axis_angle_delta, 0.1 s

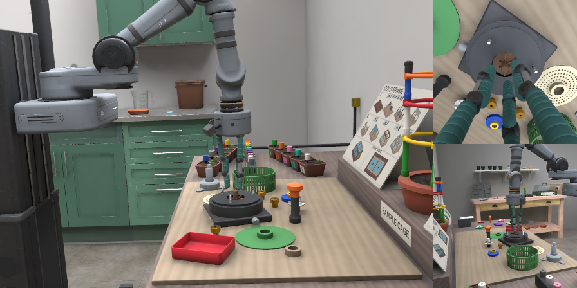R 509 -10 109, 1 0 -100, -100 1 -1, 29. Base. Camera 514 -1223 439, -4 98 -18, 100 4 -4

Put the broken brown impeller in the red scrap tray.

position: 0.0 0.0 0.0; rotation: -0.54 0.84 0.03 0.3
base: 0.0 0.0 0.0
